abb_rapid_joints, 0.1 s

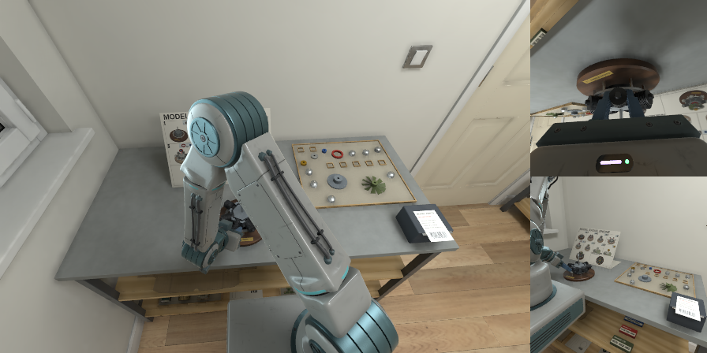R joints -33 45 22 133 -101 59 -7, 413 213 59, 64 -30 -71, 45 90 2, 28. Torso joints 518. Base. Head -5 48. Camera 2 143 768, 67 -6 -74, -9 -100 0
MoveAbsJ [-33.2,45.2,21.8,133.0,-100.7,58.9,-7.5], vmax, fine, tool0;
g_MoveTo 28.2;
Set_torso [517.9];
Set_base [0.0,0.0,0.0];
Set_head [-4.9,47.9];

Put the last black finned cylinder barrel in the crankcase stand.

g_MoveTo 42.7;
